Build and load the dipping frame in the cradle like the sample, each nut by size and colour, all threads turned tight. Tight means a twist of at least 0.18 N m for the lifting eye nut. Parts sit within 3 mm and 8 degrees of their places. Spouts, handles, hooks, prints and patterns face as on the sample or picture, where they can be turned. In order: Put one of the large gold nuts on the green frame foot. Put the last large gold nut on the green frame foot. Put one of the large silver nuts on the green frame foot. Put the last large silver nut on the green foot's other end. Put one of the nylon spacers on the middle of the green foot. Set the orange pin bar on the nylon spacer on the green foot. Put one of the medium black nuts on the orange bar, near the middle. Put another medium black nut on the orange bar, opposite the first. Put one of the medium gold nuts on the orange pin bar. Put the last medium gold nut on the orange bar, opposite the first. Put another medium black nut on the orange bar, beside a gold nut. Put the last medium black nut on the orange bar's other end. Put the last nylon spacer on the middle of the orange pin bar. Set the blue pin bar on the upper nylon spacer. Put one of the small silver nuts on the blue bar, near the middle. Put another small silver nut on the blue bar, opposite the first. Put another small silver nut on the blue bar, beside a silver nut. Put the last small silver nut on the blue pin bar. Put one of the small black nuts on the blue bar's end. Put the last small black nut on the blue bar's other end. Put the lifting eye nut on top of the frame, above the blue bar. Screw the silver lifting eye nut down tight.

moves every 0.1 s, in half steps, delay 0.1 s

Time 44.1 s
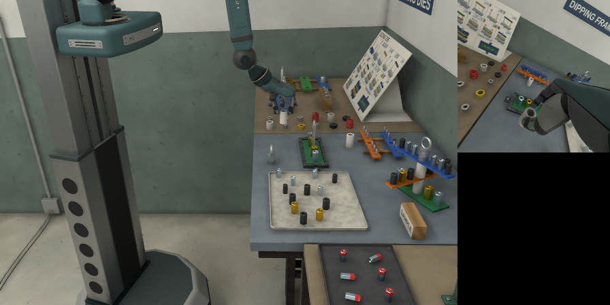C527 R544626577508597525596500471009t516529624i515564625m507544566e488491568

R584464445500510500500
R572482454500508500500m500501498
R549496465500506500500
R530500477
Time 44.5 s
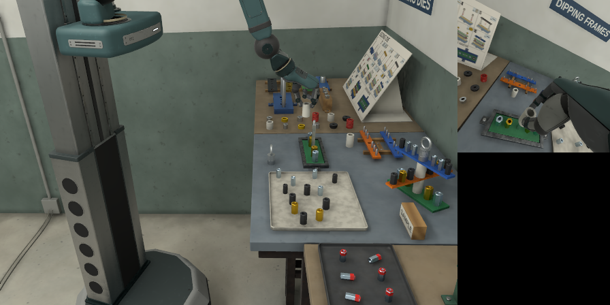C527 R560620568509597525593501464010t516529624i515564625m507545563e488491563

R514502488
hold
hold
hold
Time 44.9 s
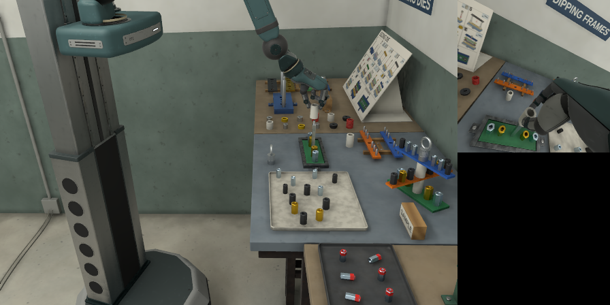C527 R563620566509597524593500463010t516529624i515564625m507545562e488493562

hold
R499498498500500500500
hold
R500500500
hold
R500504500
